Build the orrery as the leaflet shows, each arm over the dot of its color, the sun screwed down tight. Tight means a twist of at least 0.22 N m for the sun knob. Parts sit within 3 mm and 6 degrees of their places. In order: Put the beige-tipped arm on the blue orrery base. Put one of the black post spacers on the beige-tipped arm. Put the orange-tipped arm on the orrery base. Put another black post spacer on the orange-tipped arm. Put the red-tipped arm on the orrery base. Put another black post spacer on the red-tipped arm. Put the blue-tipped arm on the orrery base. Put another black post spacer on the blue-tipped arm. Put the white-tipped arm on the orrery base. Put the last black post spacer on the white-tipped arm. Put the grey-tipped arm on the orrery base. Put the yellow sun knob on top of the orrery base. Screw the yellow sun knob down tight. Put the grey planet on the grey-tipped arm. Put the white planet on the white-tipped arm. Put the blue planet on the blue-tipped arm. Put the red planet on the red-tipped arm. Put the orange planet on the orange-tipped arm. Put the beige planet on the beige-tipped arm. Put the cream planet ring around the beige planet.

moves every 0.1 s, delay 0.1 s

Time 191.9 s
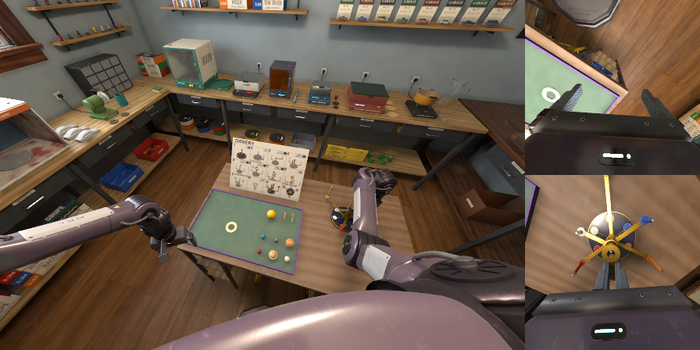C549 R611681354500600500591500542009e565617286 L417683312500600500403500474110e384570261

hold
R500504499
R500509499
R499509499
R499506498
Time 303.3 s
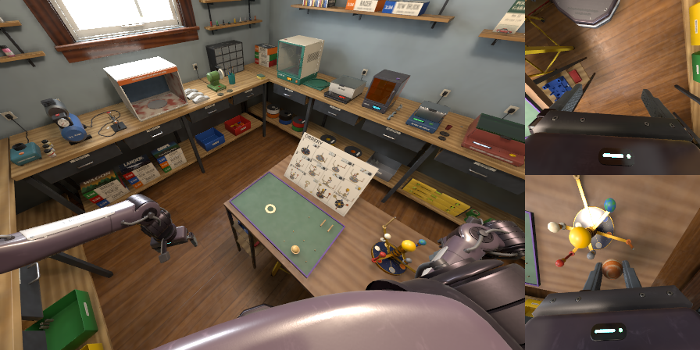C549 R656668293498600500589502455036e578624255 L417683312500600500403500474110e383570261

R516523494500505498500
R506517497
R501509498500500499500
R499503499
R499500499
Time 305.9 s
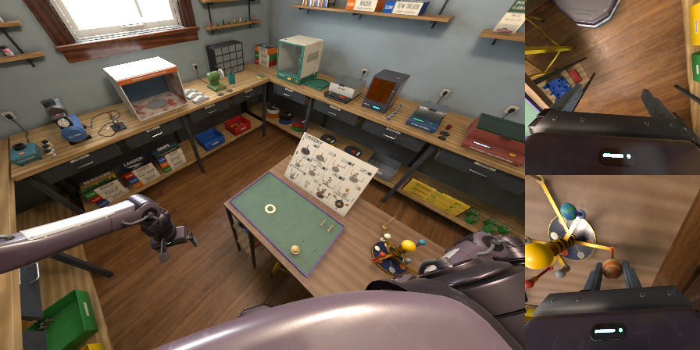C549 R665679290500600500587500451036e582622261 L416683312500600500403500474110e383570261

R499499499
hold
hold
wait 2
R499501499
R499504499
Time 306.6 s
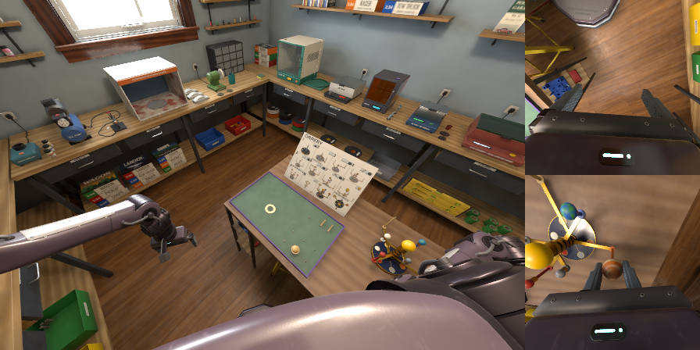C549 R665679290500600500587500451036e582622261 L417683312500600500403500474110e383570261

R500506499
R500505499
R499502499
R499500499
hold
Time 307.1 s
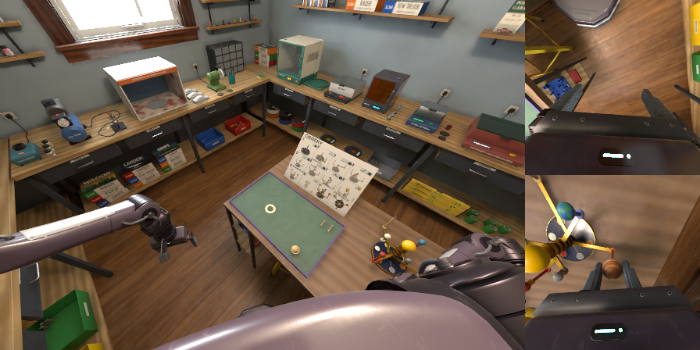C549 R665681290500600500587500451036e582621261 L417683312500600500403500474110e383570261

hold
R500501499
R500503499500500500514
R499502499500500500513
hold
hold
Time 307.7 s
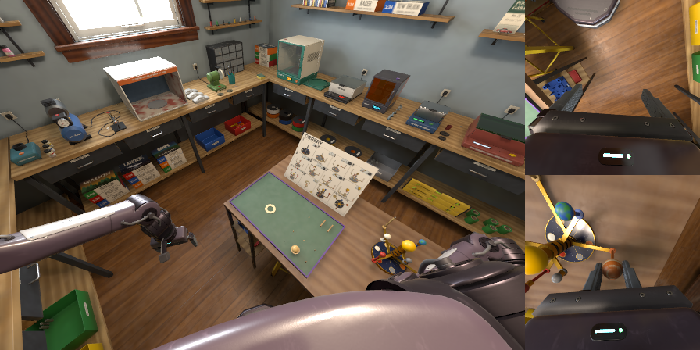C549 R665682290500600500587500451036e582621262 L417683312500600500403500474110e384570261

hold
hold
R500497499
R500488499
R498476499500500500505
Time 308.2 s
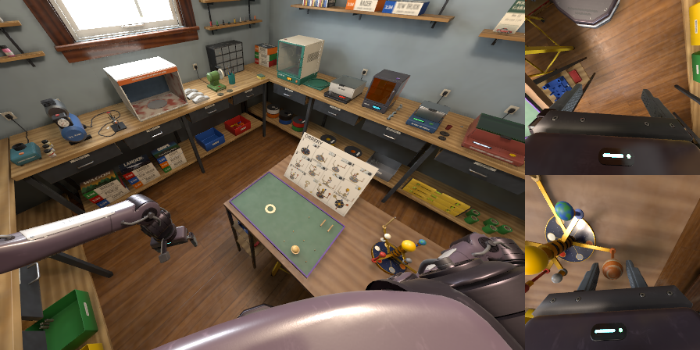C549 R665682290499600500587500451049e582621261 L417683312500600500403500474110e383570261

R492466502500497500500
R483463507500492500500
R470471514500488500500
R459483520500486500500e479510488
R453492523500485501500e475510491
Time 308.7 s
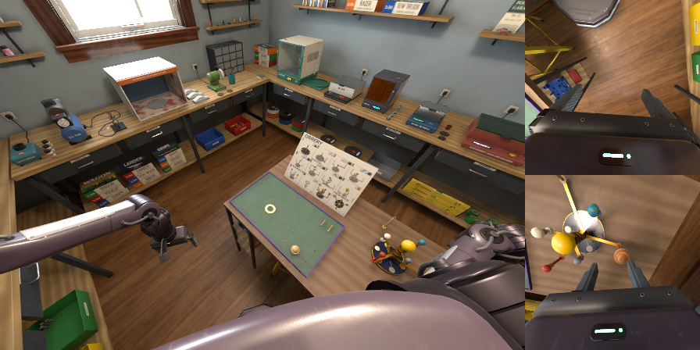C549 R656666295500600500593500463054e576625254 L416683312500600500403500474110e383570262

R452498524500484501500
R453501524500484500500
R453503523501483500500
R452504521501482501500
R452505520500482501500
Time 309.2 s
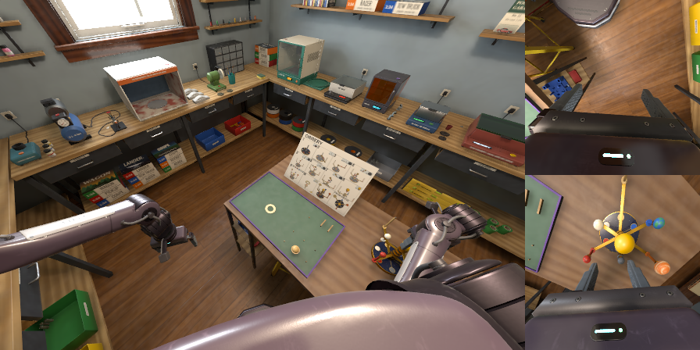C549 R630665308501600500600499494054e564628248 L417683312500600500403500474110e384570261

R452505518500483501500
R452505515500482501500
R451506512501482500500
R451507511501482500500
R451507508500482501500
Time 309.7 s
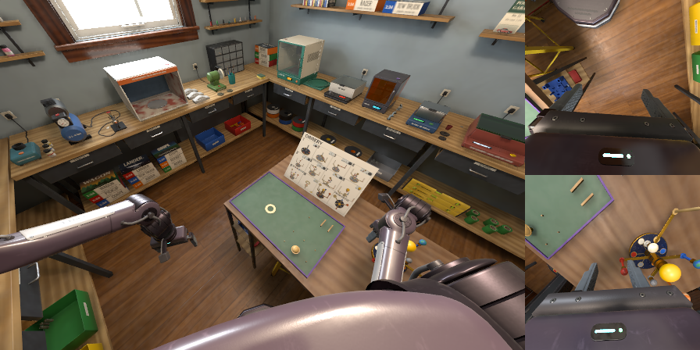C549 R603669317501600500596500528054e556628241 L417683312500600500403500474110e384570261

R451507506500482501500
R450508503500483500500
R449509501500483500500
R449509499501482501500
R449510498501483501500
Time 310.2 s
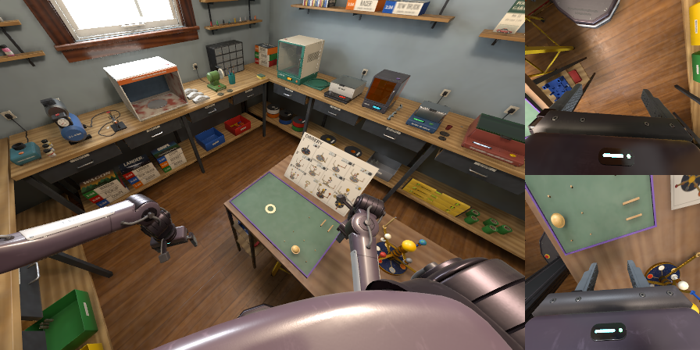C549 R575674320501600500581500559054e554627232 L417683312500600500403500474110e384570261

R449512498500484501500
R450515497500484501500
R453520497500484500500
R456524498500485500500
R465529499500488501500
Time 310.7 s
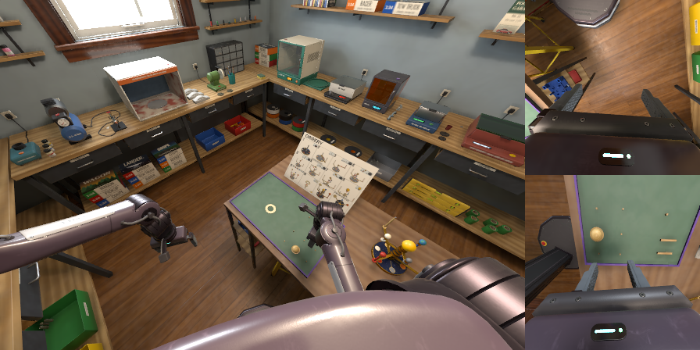C549 R548683319501600500559500581054e558626230 L417683312500600500403500474110e384570261

R474532499501491501500
R485528498501495501500
R494519499
R499510499
hold
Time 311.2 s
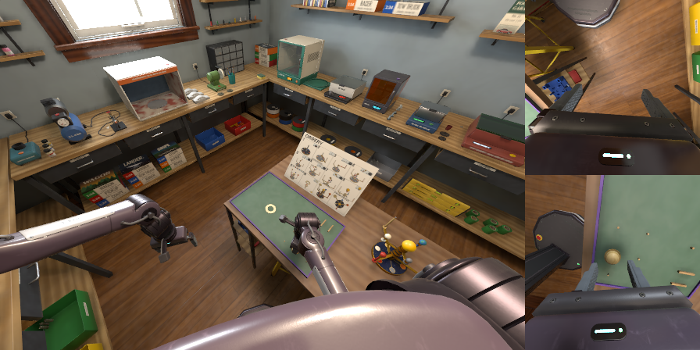C549 R537697319500600500549500587054e554627231 L417683312500600500403500474110e384570261

R501500499
hold
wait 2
R501500500
R503500500
hold
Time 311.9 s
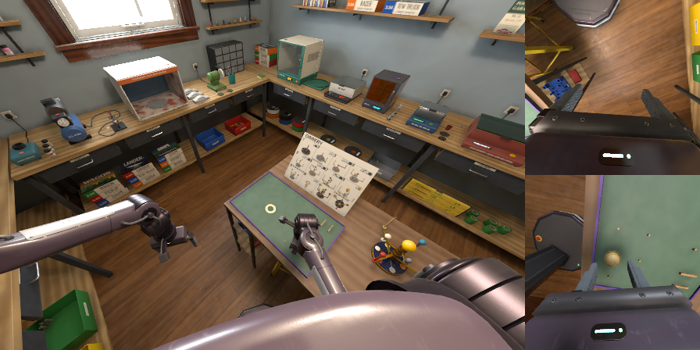C549 R538697319500600500549500587054e554627232 L417683312500600500403500474110e384570261

hold
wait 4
R501510499
R500519499
R500520499e498501506
R500518499
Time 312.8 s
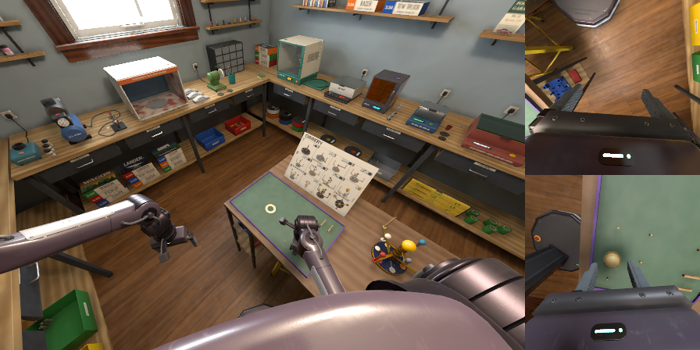C549 R538703319500600500549500587054e553627233 L417683312500600500403500474110e384570261

R501514499500500500500
R501509500
R501504500
R500501499
hold
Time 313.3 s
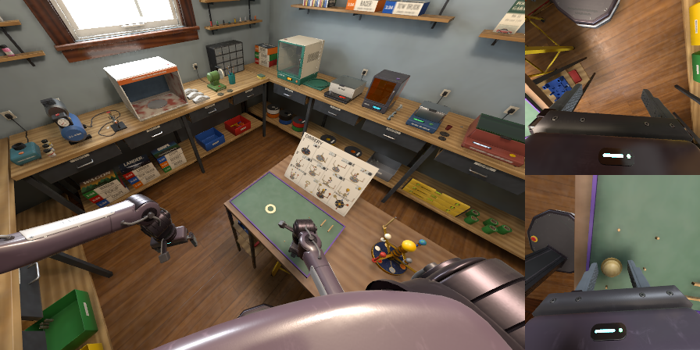C549 R538709319500600500549500587054e552627234 L417683312500600500403500474110e384570261

R501500499500500500460
R501500499500500500460
R501499499500500500460
hold
hold
R501500499500500500460
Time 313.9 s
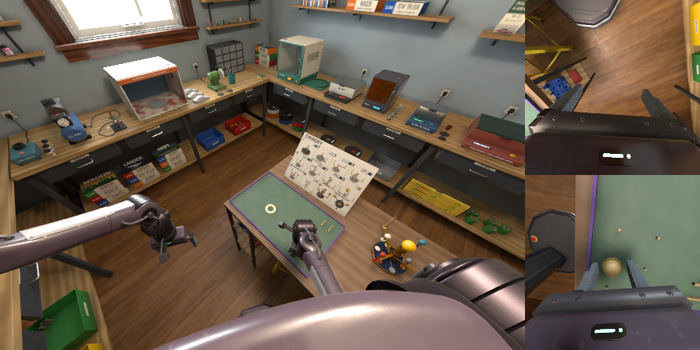C549 R538708319500600500549500587038e552627234 L417683312500600500403500474110e384570261

R501500499500500500490
R501500499500500500490
R500499500500500500490
R500495500
R501489499
R504483500500501500500
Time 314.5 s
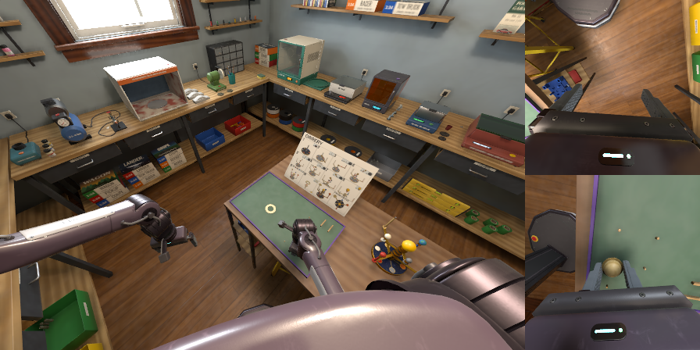C549 R538705319500600500549500587037e553627233 L417683312500600500403500474110e384570261

R508480501500503500500
R519476504500506500500
R531474506500510500500
R538474508500513500500
R540475509500514500500
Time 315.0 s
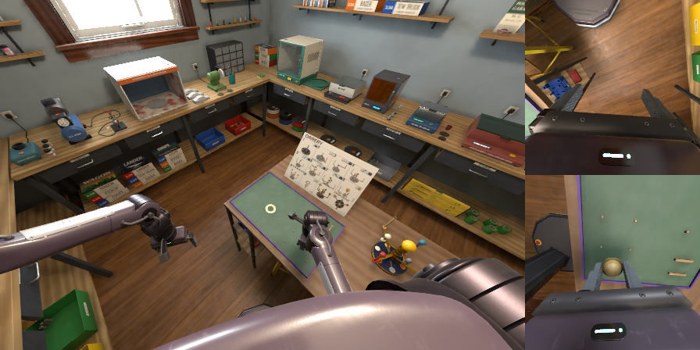C549 R550693322500600500561500579037e553627232 L417683312500600500403500474110e384570261

R541475509500515500500
R542475509500516500500
R542476509500516500500
R542476510500516500500
R543477510500515499500
